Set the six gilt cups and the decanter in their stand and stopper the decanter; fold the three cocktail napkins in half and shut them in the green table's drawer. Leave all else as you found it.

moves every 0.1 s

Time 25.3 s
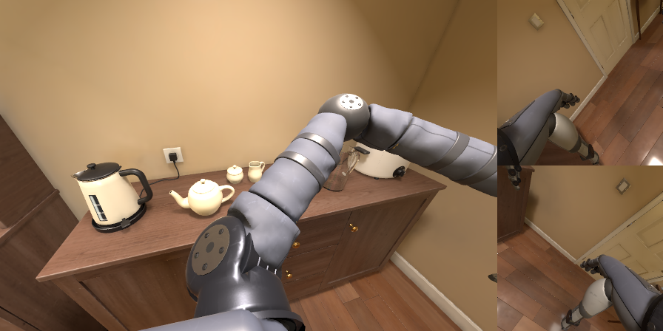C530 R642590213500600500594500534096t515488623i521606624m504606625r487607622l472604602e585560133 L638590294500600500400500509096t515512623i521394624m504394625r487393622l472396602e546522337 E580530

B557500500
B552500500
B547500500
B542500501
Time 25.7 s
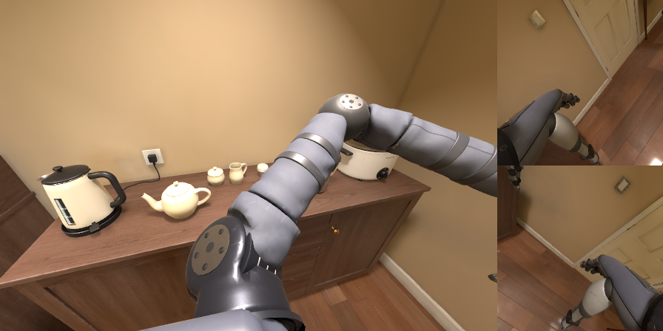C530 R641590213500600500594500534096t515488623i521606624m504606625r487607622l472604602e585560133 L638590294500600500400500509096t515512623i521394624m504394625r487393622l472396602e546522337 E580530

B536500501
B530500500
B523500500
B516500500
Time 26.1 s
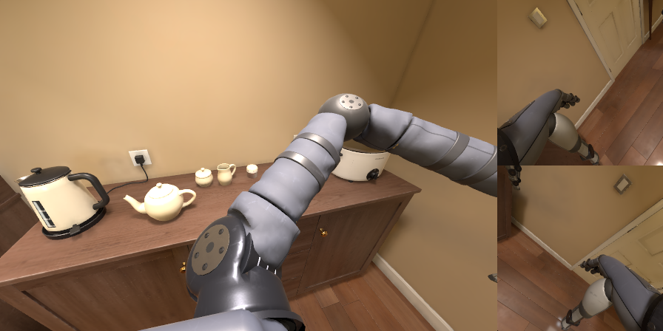C530 R641590213500600500594500534096t515488623i521606624m504606625r487607622l472604602e585560133 L638590294500600500400500509096t515512623i521394624m504394625r487393622l472396602e546522337 E580530

B510500500
hold
B503500495
B507500489
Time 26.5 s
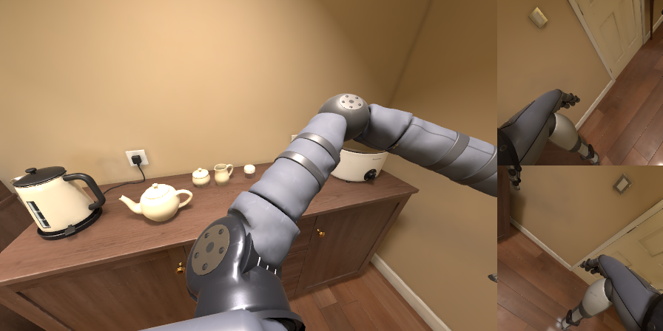C530 R642589213500600500594500534096t515488623i521606624m504606625r487607622l472604602e586560133 L638590294500600499400500509096t515512623i521394624m504394625r487393622l472396602e547522337 E580530

B513500481
B518500474
L503501499 B523499467
R501501499 L501500498 B527499461
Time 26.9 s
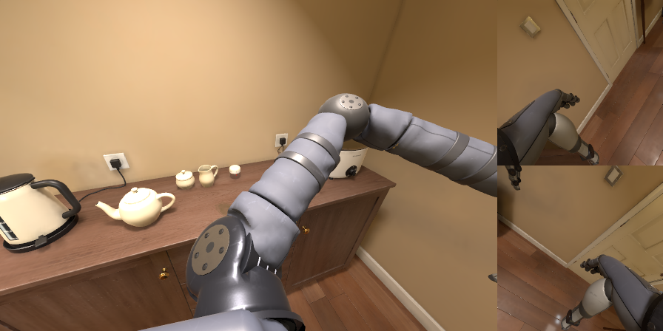C530 R642590213500600500594500534096t515488623i521606624m504606625r487607622l472604602e585560133 L638590293500600499400500509096t515512623i521394624m504394625r487393622l472396602e547522337 E580530

R500500498 B531499456
B535499451
B539498444
R501501499 L502501499 B542498438
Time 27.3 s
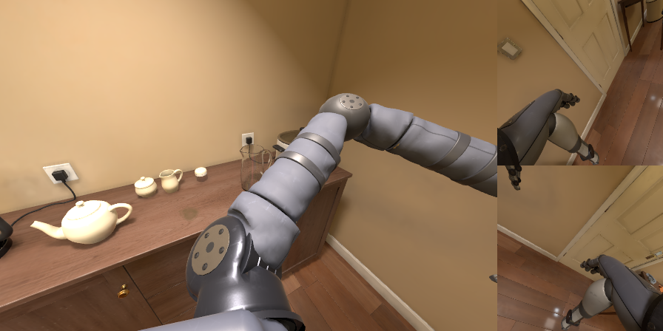C530 R642589213500600500594500534096t515488623i521606624m504606625r487607622l472604602e586560132 L638589293500600499400500509096t515512623i521394624m504394625r487393622l472396602e547522336 E580530

B545497434
B548497431
B551496428
B553496425
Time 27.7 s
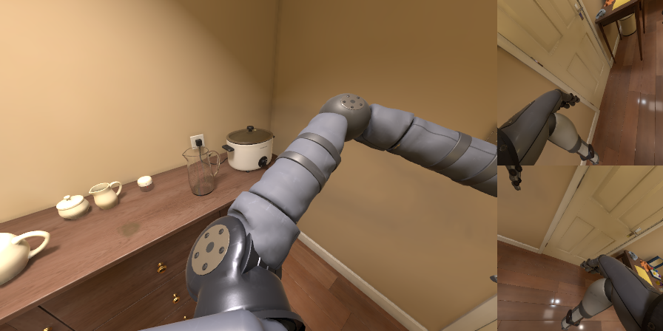C530 R642589212500600500594500534096t515488623i521606624m504606625r487607622l472604602e585560132 L638590293500600499400500509096t515512623i521394624m504394625r487393622l472396602e547522336 E580530

B555496423
B556496422
B556495420
B557495418
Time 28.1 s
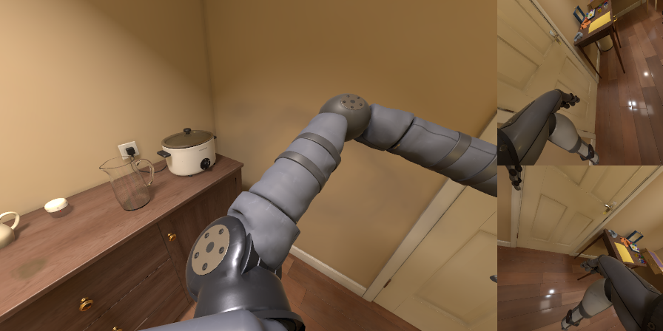C530 R641590212500600500594500534096t515488623i521606624m504606625r487607622l472604602e585560132 L638590293500600499400500509096t515512623i521394624m504394625r487393622l472396602e547522336 E580530

B557495420
B557495421
B556495422
B555496424
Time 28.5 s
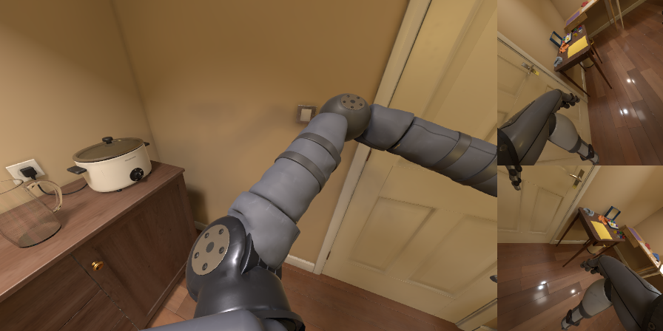C530 R641590212500600500594500534096t515488623i521606624m504606625r487607622l472604602e585560132 L638590293500600499400500509096t515512623i521394624m504394625r487393622l472396602e547522336 E580530

B553496426
R499499499 L499499499 B551496427
B549496430
B546496435
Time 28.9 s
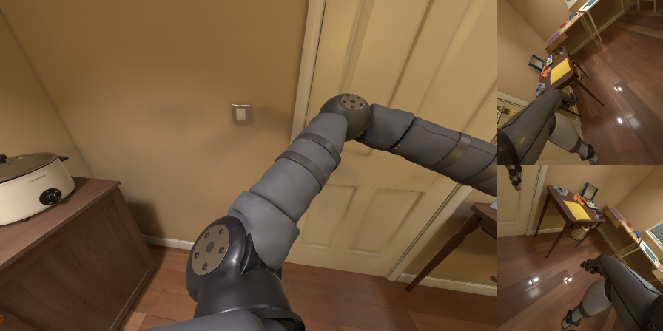C530 R641590212500600500594500534096t515488623i521606624m504606625r487607622l472604602e585560132 L638590293500600500400500509096t515512623i521394624m504394625r487393622l472396602e547522336 E580530

B542497440
B539497446
B536497451
L499499501 B532498457
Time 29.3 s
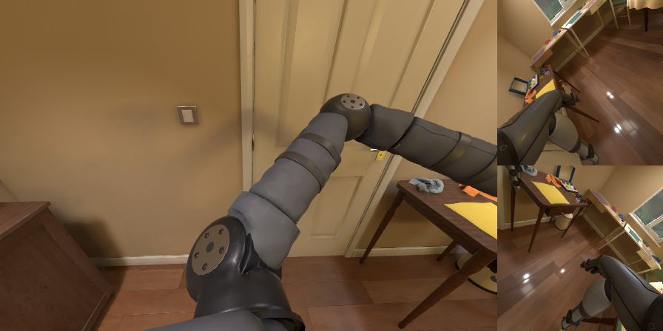C530 R641590212500600500594500534096t515488623i521606624m504606625r487607622l472604602e585560132 L638590293500600500400500509096t515512623i521394624m504394625r487393622l472396602e547522336 E580530

R500500500 B527498464
R499499501 L498499501 B523498470
B518498477
R498499501 B514499485
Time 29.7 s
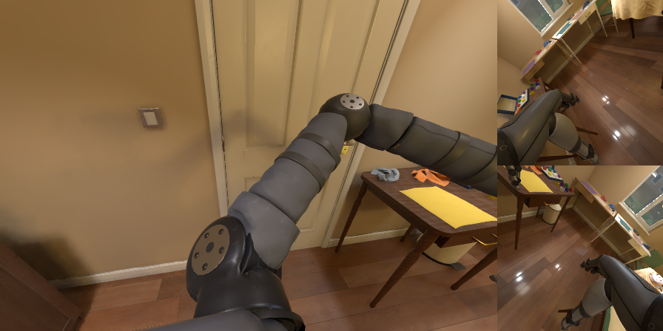C530 R642590213500600500594500534096t515488623i521606624m504606625r487607622l472604602e585560133 L638590293500600500400500509096t515512623i521394624m504394625r487393622l472396602e546522337 E580530

R498499502 L498499502 B509499490
B504499495
hold
hold
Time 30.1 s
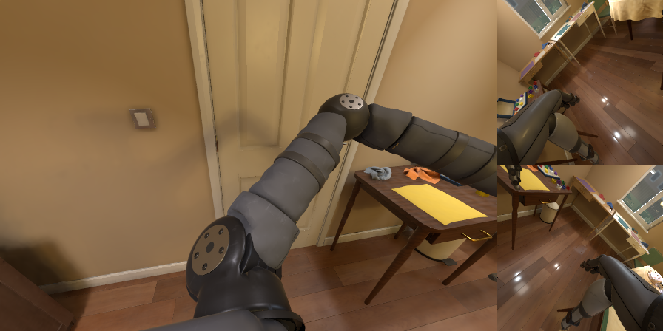C530 R641590213500600500594500534096t515488623i521606624m504606625r487607622l472604602e585560133 L638590294500600500400500509096t515512623i521394624m504394625r487393622l472396602e546522337 E580530

hold
hold
hold
hold
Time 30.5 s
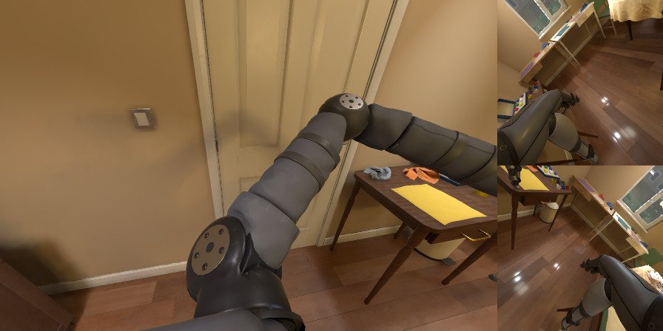C530 R641590213500600500594500534096t515488623i521606624m504606625r487607622l472604602e585560133 L638590294500600500400500509096t515512623i521394624m504394625r487393622l472396602e546522337 E580530

hold
B500500500
E493501
E477503
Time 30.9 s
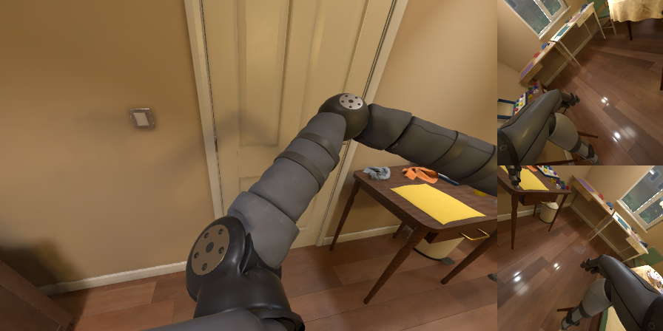C530 R642589214500600500594500534096t515488623i521606624m504606625r487607622l472604602e586560133 L637589294500600500400500508096t515512623i521394624m504394625r487393622l472396602e546522337 E580530

E454506
E428510
E403513
E380516
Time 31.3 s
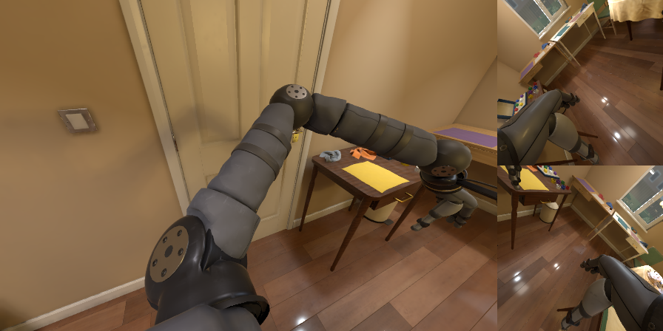C532 R640589253500600500581500558096t515488623i521606624m504606625r487607622l472604602e608559160 L615589329500600500402500481096t515512623i521394624m504394625r487393622l472396602e515521346 E564532

E361519
E345521
E334522
E327523
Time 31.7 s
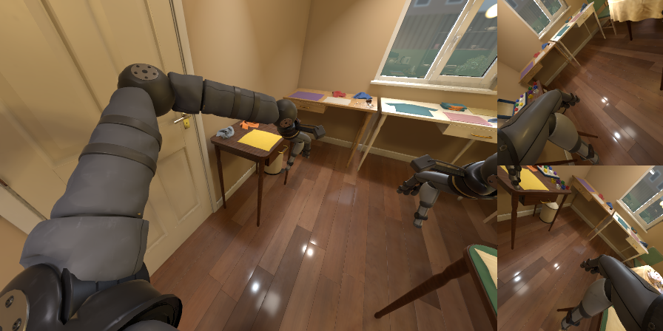C537 R597587334500600500529500596096t515488623i521606624m504606625r487607622l472604602e628557241 L530587379500600500433500425096t515512623i521394624m504394625r487393622l472396602e441519332 E527537

E325523
E328523
E336522
E349520
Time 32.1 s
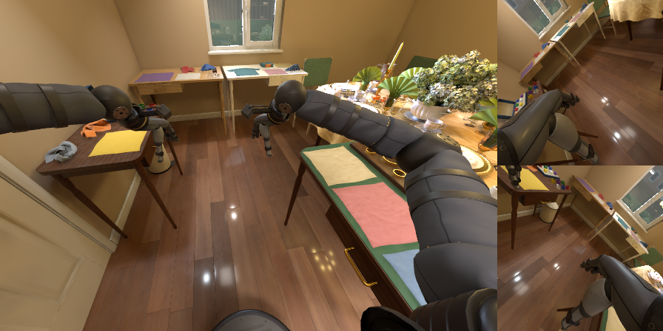C543 R498585374500600500455500589096t515488623i521606624m504606625r487607622l472604602e584555328 L418585360500600500503500400096t515512623i521394624m504394625r487393622l472396602e386517264 E483543

E366518
E387515
E410512
E436509
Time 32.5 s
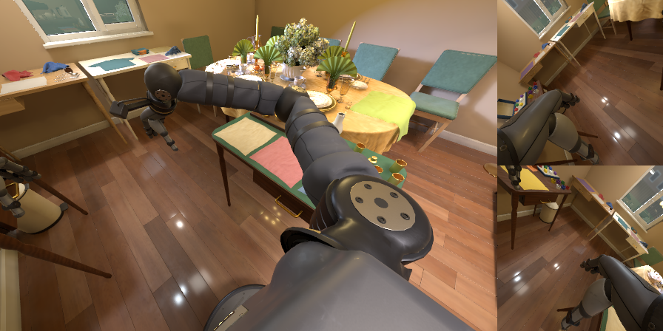C547 R425584354500600500416500554096t515488623i521606624m504606625r487607622l472604602e523554358 L363584301500600500554500416096t515512623i521394624m504394625r487393622l472396602e385516203 E452547

E463505
hold
hold
hold
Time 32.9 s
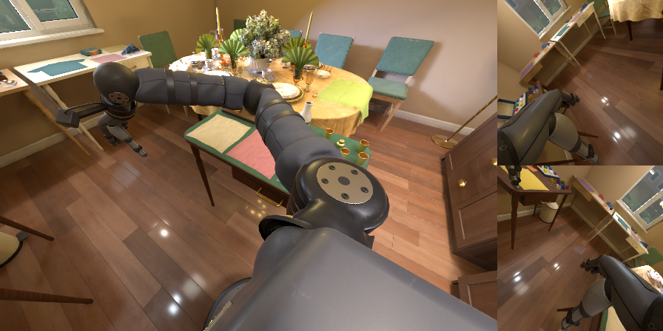C548 R410583343500600500410500543096t515488623i521606624m504606625r487607622l472604602e506554360 L356583284500600500564500423096t515512623i521394624m504394625r487393622l472396602e389516188 E445548

hold
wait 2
B501500500
B507500500
B518500500
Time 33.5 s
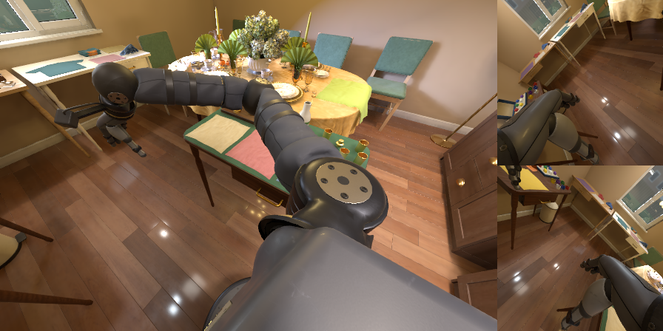C548 R409583343500600500409500542096t515488623i521606624m504606625r487607622l472604602e505554361 L355583283500600500564500423096t515512623i521394624m504394625r487393622l472396602e389516189 E445548

B531500502
B543500505
B552501506
B558501506
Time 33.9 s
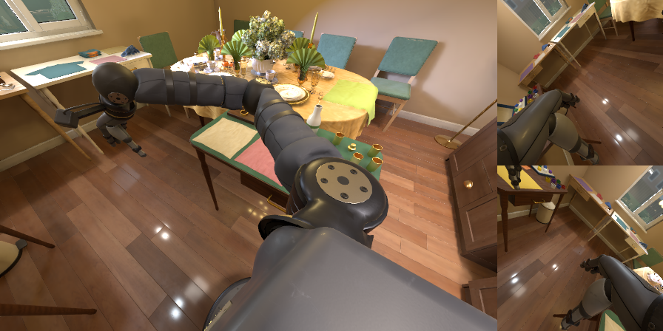C548 R410583343500600500409500542096t515488623i521606624m504606625r487607622l472604602e506554360 L355583283500600500564500423096t515512623i521394624m504394625r487393622l472396602e389516188 E445548

B560501503
B559501502
B556501502
B550501501
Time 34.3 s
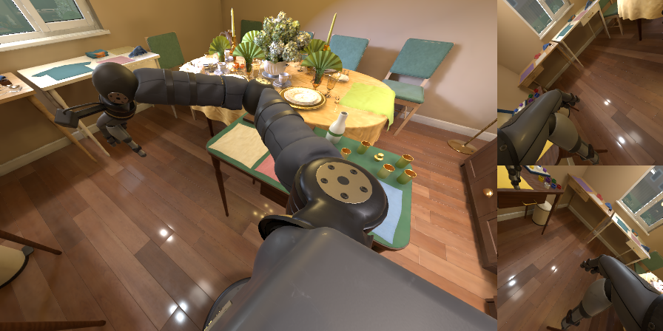C548 R410583343500600500409500542096t515488623i521606624m504606625r487607622l472604602e506554360 L356583283501600500564500423096t515512623i521394624m504394625r487393622l472396602e390516188 E445548

B541501500
B530501499
B517501498
B506501496
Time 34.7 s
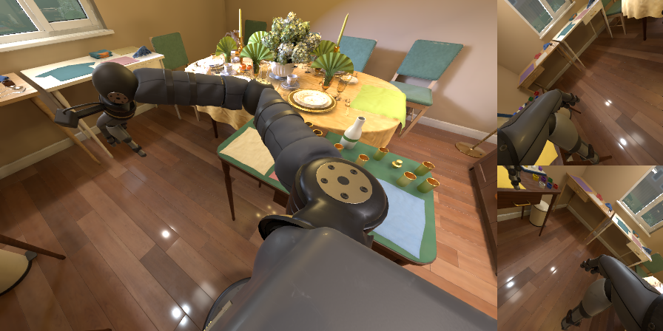C548 R410584343500600500409501542096t515488623i521606624m504606625r487607622l472604602e507553360 L356584283501600500564499423096t515512623i521394624m504394625r487393622l472396602e390516188 E445548

B504501491
B507501482
B512500472
L498503504 B517500462
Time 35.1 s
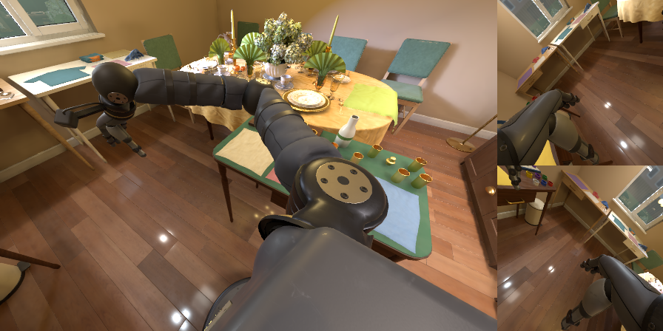C548 R410583343500600500409500542096t515488623i521606624m504606625r487607622l472604602e506554361 L355583284500600501564500423096t515512623i521394624m504394625r487393622l472396602e389516189 E445548

R500502503 B522500454
B526499447
L501499501 B529499439
R501500501 B531499433
